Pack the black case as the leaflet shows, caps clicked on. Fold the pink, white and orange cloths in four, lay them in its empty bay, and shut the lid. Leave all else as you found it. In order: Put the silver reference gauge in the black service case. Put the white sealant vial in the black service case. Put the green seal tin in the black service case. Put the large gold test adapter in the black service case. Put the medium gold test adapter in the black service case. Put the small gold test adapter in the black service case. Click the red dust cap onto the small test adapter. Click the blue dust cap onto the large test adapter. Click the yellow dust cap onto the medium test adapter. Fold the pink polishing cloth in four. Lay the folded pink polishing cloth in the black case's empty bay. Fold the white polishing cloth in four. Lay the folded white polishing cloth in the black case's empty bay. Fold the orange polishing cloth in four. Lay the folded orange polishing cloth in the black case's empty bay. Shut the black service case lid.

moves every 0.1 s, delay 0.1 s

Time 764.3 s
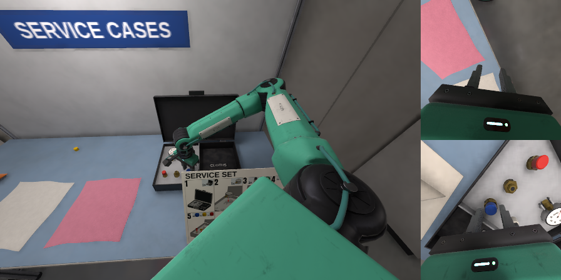C543 R472648352500600501417500555040e555558373 L351617265501600500447501415040e352542173 E460543

R501460499 L484506490500496500500
R501456499e507480498 L482507489500496500500
R501454499e507479498 L481507490500495501500
R502454499e507480497 L480507490500495501500
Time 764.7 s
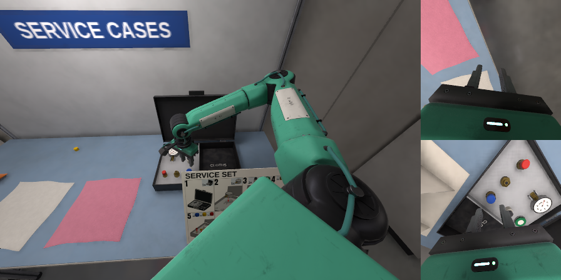C543 R472628352500600501417499555040e560549372 L342622261500600500454500411040e353545170 E460543

R505455498499500500500e508482496 L481507489500495500500
R507456497e511485496 L481508489500495500500
R509462496500496500500e511487496 L481506489500495500500
R511470495500491500503e509488495 L481507489500495500500
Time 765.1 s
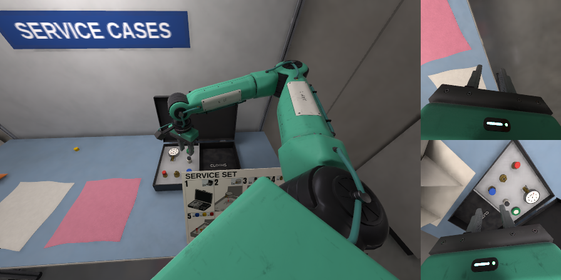C543 R474609351499600500415499553040e565542370 L333625256501600500461501408040e353547168 E460543

R510476495500487500500e508491496 L481507490500495501500
R510479495500485499500e507497498 L481507490500495501500
R511482495500484499500e508497498 L481507490500495500500
R512483495500484500500 L481507490500496500500
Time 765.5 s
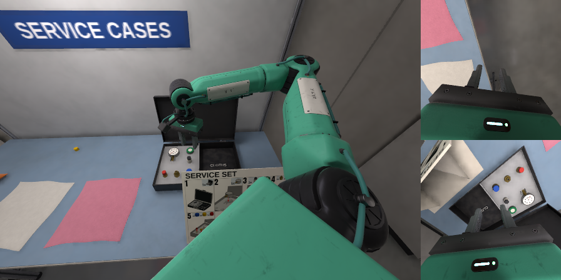C543 R478600349500600500406500533043e570539369 L324629252501600500468501405040e353548166 E460543

R513482494499484500500 L481507489500496501500
R513483493499484500503 L481507489500495501500
R514483493500484500500 L481507490500495501500
R515483493500484500500 L480507490500495500500
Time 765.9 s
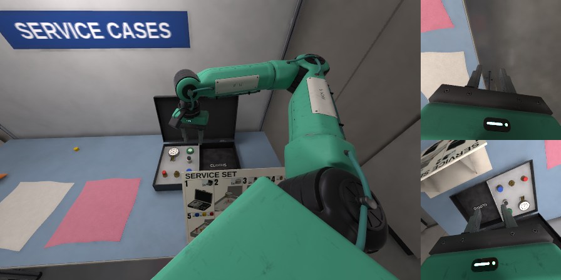C543 R484592347499600500400499509046e575538367 L315632247500600500475500403040e353550166 E460543

R515484493500484500500 L480506490500495500500
R515484493500484500503 L481507490500495501500
R515483493500484499500 L482507490500495501500
R515484493500484499500e509496495 L482507489500495500503e498500507
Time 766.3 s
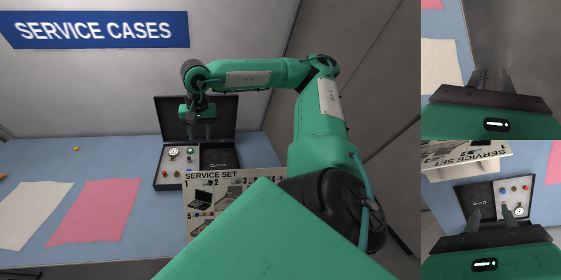C543 R490585344499600500401500484049e581538365 L306636243500600500483500402040e353552167 E460543

R513486494499485500500e509497495 L483506490500496500500
R511487495499488500500 L486504492500497501500
R509491496500492500500 L490503494500497501500
R506494497500495500500 L494501497
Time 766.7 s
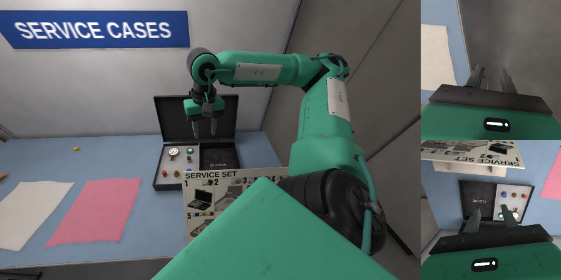C543 R494580342499600500406499467049e584537363 L299638240500600500487500401043e352552169 E460543

L498500499
hold
hold
hold
B500502498
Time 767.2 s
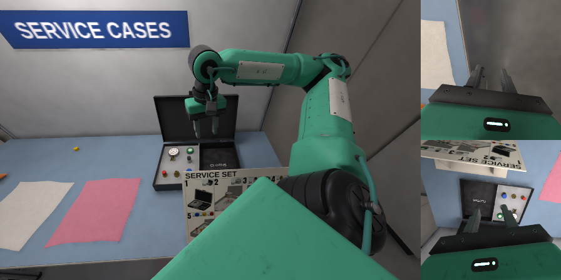C543 R495579342500600499407499464049e585537363 L298639239500600500488500401043e352552169 E460543

B501507492
L501499499 B503515483
B504524474
B505531466
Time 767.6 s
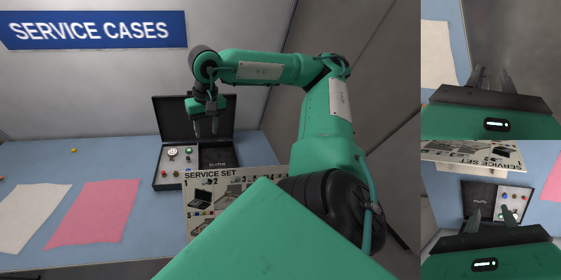C543 R495579342499600499407499464049e584537360 L298638239499600500488500401043e349552169 E460543

B507538458
B509545450
B510551443
B511555438
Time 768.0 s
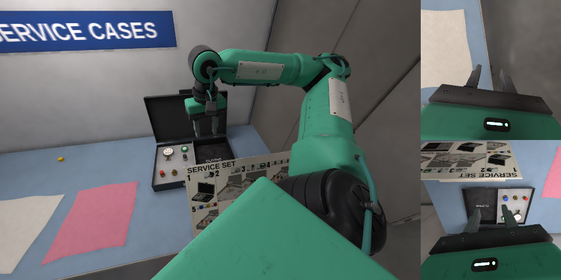C543 R495579342499600499407499464049e585537359 L298639239499600500488500401043e348552171 E460543

B512560433
B513563429
B514566426
B515568424
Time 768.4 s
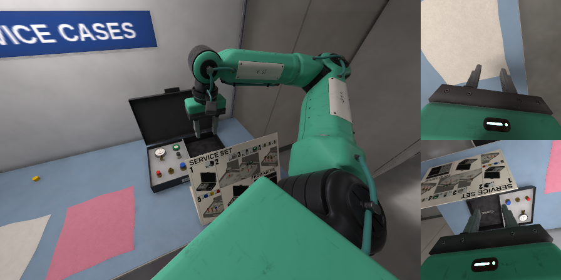C543 R495579342499600499407499464049e586537359 L298639240500600500488500401043e347552172 E460543

B515569423
B515568424
B514566425
B514564427
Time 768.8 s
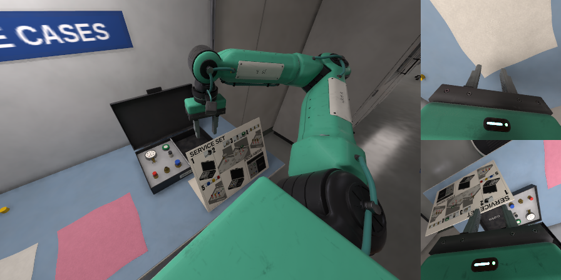C543 R495579342500600499407499464049e586537359 L298639240500600500488500401043e348552172 E460543

R503500500 B513562431
B512558436
B510552441
B509546448
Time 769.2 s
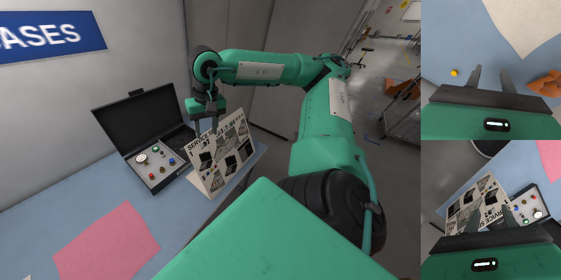C543 R495579342500600499407499464049e585537363 L298639240500600500488500401043e352552170 E460543

B508541455
B506534462
B505526470
B503519479
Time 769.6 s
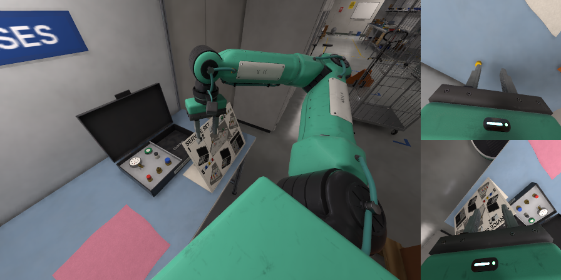C543 R495579342500600500407500464049e586537362 L299639240500600500488500401043e351552170 E460543

B502511488
hold
hold
hold
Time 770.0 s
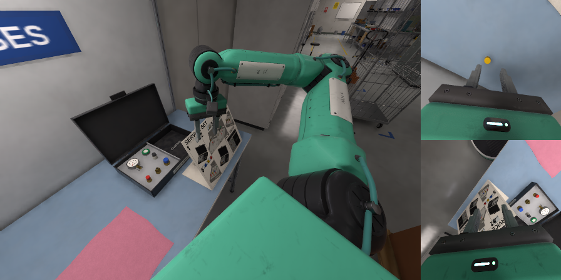C543 R495579342500600500407499464049e586537363 L298639240500600500488500401043e353552169 E460543

hold
hold
hold
hold
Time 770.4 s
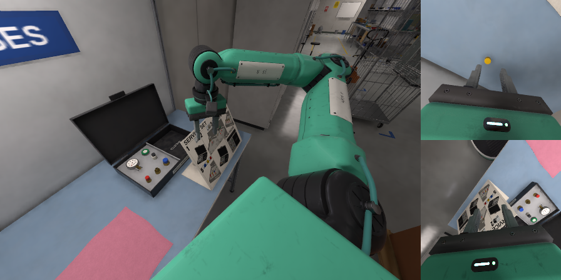C543 R495579341500600499407499464049e585537363 L298639239500600500488500401043e352552169 E460543

hold
E501500
E512500
E537501
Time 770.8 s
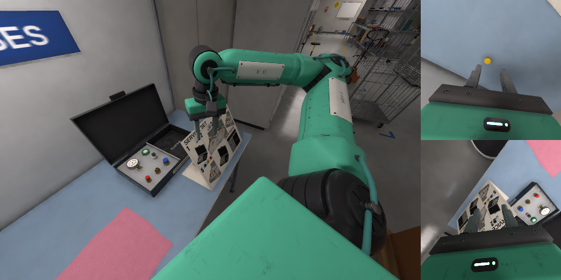C543 R495579341500600499407499464049e585537362 L298639239500600500488500401043e352552169 E460543

E570503
E602505
E627506
E640506
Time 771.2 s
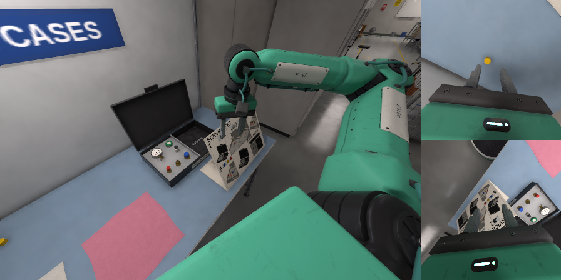C544 R530579337499600500400499495049e622537329 L311639302500600500458500409043e340552218 E478544

E641506
E629506
E604505
E570503
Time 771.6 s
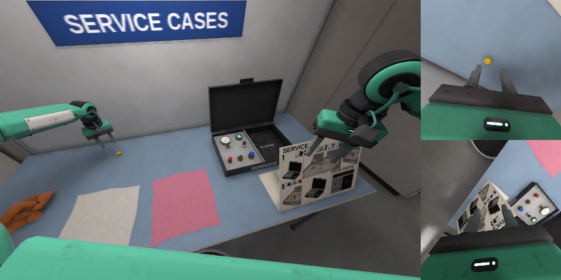C545 R585578302499600500415499552049e656536243 L384638396500600500414500449043e361551310 E512545

hold
hold
hold
hold
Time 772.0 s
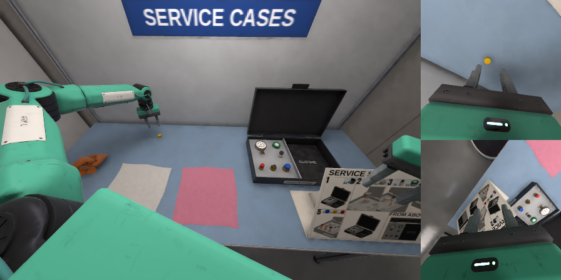C546 R596578286499600500425499567049e656536215 L415638413500600500406500465043e377551333 E523546

hold
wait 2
L500502500
L500506501
L501512503
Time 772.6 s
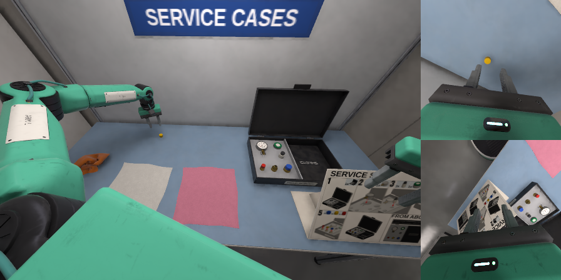C546 R596578285499600500426499567049e656536214 L415639414500600500406500465043e378551334 E523546

L501518504
L501523506
L501527507500501500500
L501528506
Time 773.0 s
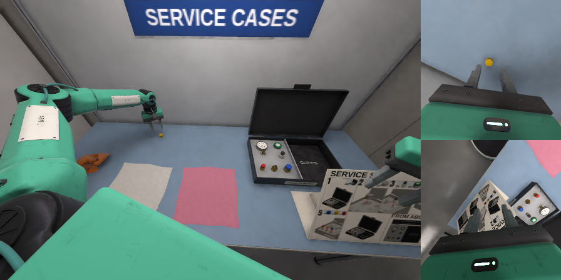C546 R596578285499600500426499567049e656536214 L416650417500600500406500466043e383556338 E523546

L500528503500500500497
L500525501
L500521500
L501514499
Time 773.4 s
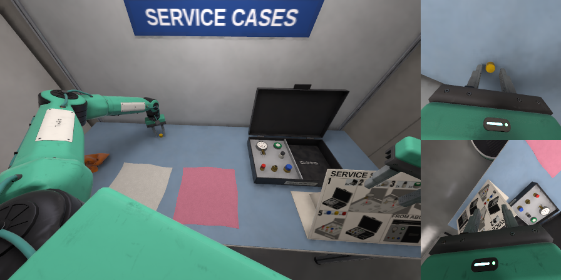C546 R596578285499600500426499567049e656536214 L416660419500600500406500466040e386561341 E523546

L500508498
L500503499
hold
hold
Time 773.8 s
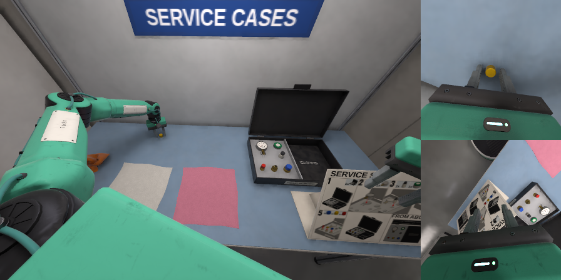C546 R596578285499600500426499567049e656536214 L416664419500600500406500466040e388563342 E523546

hold
hold
hold
L499498499
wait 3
L500499499500500500492
hold
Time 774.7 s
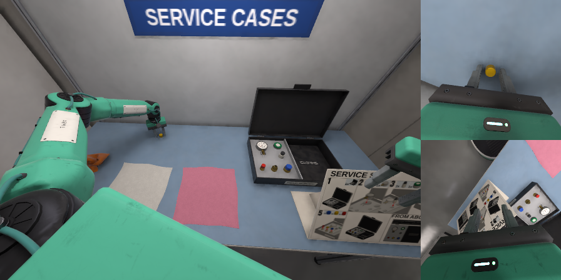C546 R596578285499600500426499567049e656536214 L416664419500600500406500466040e388563342 E523546

L500499499500500500492
L500498499500500500492
L500498499500500500492
L500499499501500500492
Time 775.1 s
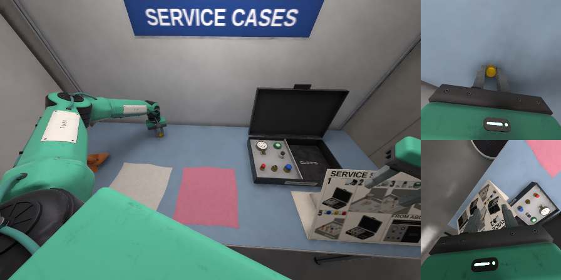C546 R596578285499600500426499567049e656536214 L416664419500600500406500466023e388563342 E523546

L500499498
hold
L500499499500500500492
hold
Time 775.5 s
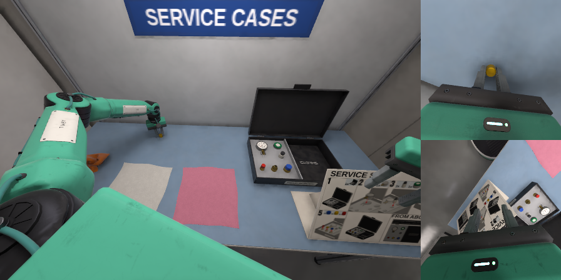C546 R596578285499600500426499567049e656536214 L416664419500600501406500466022e388563341 E523546

hold
L501494499e504497504
L501487499
L501476499
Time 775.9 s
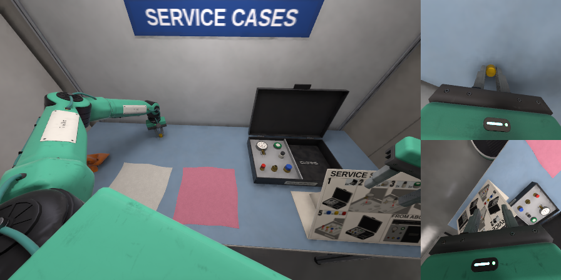C546 R596578285499600500426499567049e656536214 L416663419500600500406500466022e387561341 E523546

L501468497
L505461496
L512460493
L523468488499501500500
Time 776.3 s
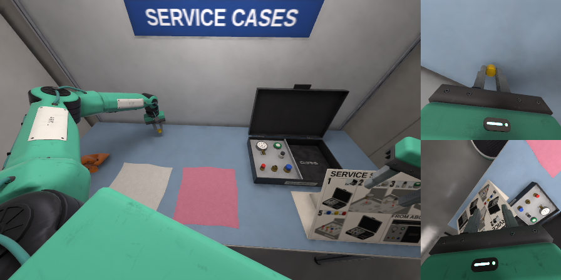C546 R596578285499600500426499567049e656536214 L417651418500600501406501466022e384557339 E523546

L534479484499502500500e505487503
L540489481500502500500
L542495479500502500500
L541497479500502500500
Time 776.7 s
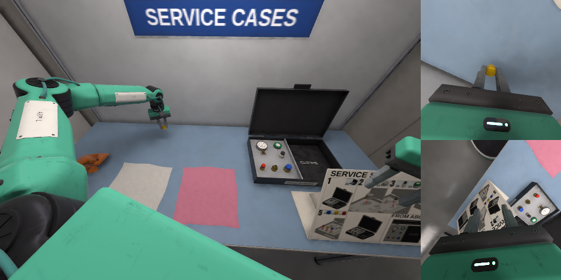C546 R596578285499600500426499567049e656536214 L430640412500600500405500468022e383551338 E523546

L541497479500502500500
L541497479500502500500
L542497479500502500500e518494511
L541498479e519493511
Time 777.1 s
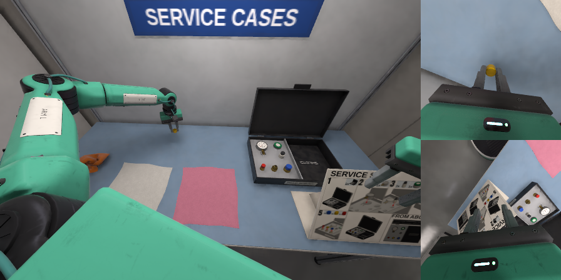C546 R596578285499600500426499567049e656536214 L451640402499600500404500471022e390548342 E523546

L542497479500502499500e520495511
L541497479
L541497480500502500500
L541497480499502500500
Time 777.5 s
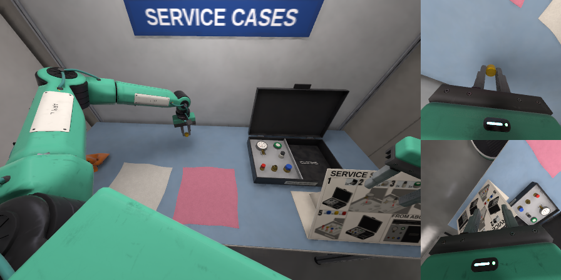C546 R596578285499600500426499567049e656536214 L469639393500600500404500473022e398546347 E523546

L541497479499502500500
L541497479500502500500e528496511
L541497479500502499500e531495511
L541497479500502499500e532496510
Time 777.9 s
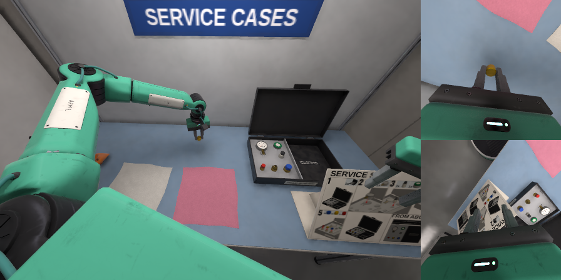C546 R596578285499600500426499567049e656536214 L487638385499600500403499477022e410545352 E523546

L541497480500502499500
L541497480500502500500
L540497479500502500500
L540498479500502500500
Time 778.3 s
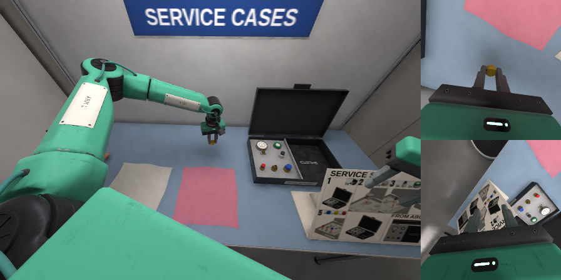C546 R596578285499600500426499567049e656536214 L506637376499600500402499480022e425544356 E523546

L540497480500502499500e538500505
L540497480500502499500e538498503
L540497479500502500500
L541498479500502500500
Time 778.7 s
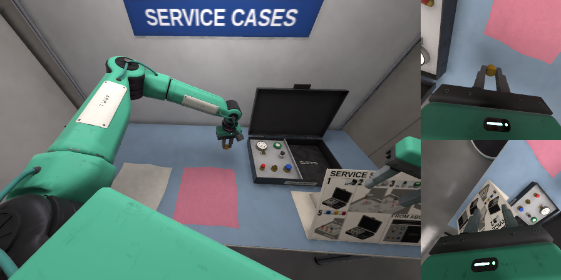C546 R596578285499600500426499567049e656536214 L524636367500600500402499482022e441543357 E523546

L541497481500502499500
L541498482500502499500
L541499483501503500500
L542499485501503500500
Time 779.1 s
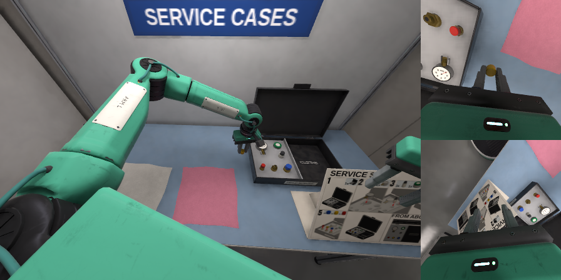C546 R596578285499600500426499567049e655536214 L543636359499600499401499486022e458545356 E523546

L543498487500503499500e543504491
L543499487500503499500e543506489
L542499487500504499500
L542500487500504499500
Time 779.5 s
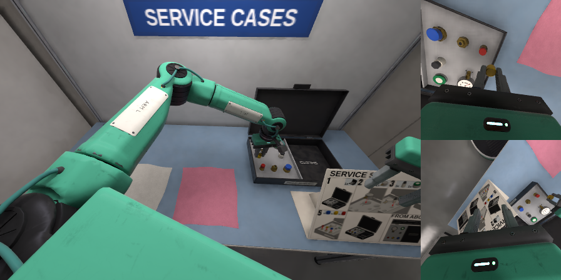C546 R596578285499600500426499567049e655536214 L562636353499600500400499491022e477548352 E523546

L541500488501503500500
L531508490501502500500
L520516494
L508517498500501499500
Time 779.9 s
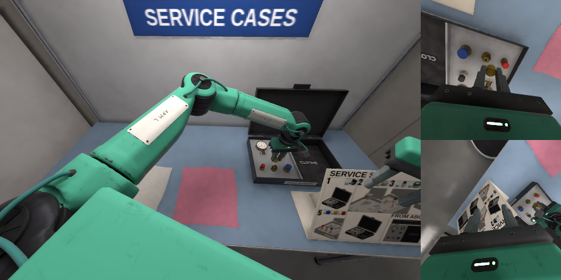C546 R596578285499600500426499567049e655536215 L578639349499600500400499495022e490554346 E523546

L501512499
L498506499
L498501499
hold
